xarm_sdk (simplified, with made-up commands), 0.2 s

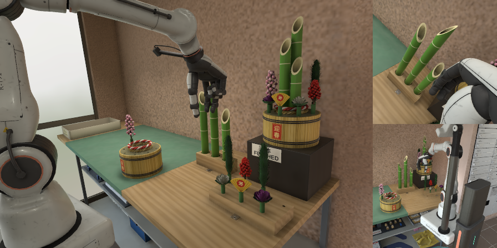R 574 -141 321, 0 2 -100, 100 3 0, 66, tips 21 23 177, 34 110 178, 9 110 178, -14 57 93, -30 55 85. Base. Camera -79 -586 461, 76 61 -23, 61 -79 -7
arm.set_servo_cartesian([574.1, -141.1, 321.3, -179.8, -1.1, 91.9])
arm.set_gripper_position(414)
arm.move_thumb(21.2, 22.6, 176.7)
arm.move_index(33.6, 110.3, 178.5)
arm.move_middle(8.7, 110.3, 177.8)
arm.move_ring(-13.7, 57.1, 93.4)
arm.move_little(-29.9, 55.2, 84.6)
base.move(0.0, 0.0, 0.0)

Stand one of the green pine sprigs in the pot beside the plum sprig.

arm.set_servo_cartesian([574.4, -197.1, 317.8, -179.7, -0.2, 86.0])
arm.set_gripper_position(415)
arm.move_thumb(21.3, 22.4, 176.8)
arm.move_middle(8.5, 110.2, 177.7)
arm.move_ring(-13.8, 57.2, 93.0)
arm.move_little(-30.2, 55.9, 84.0)
